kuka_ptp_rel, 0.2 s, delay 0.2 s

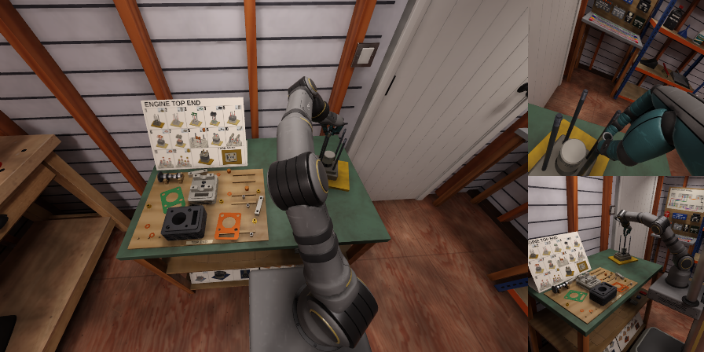R joints -37 38 -57 72 -12 73 107, 559 -116 243, 31 -15 -94, -31 -95 6, 1, tips 13 29 104, 13 49 106, 6 37 55. Torso joints 488. Base. Camera 17 154 657, 65 -4 -76, -6 -100 0

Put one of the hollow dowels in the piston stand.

PTP_REL {A1 -0.36, A2 0.38, A3 0.10, A4 1.60, A5 0.03, A6 -1.48, A7 0.87}
GRIP(0.2)
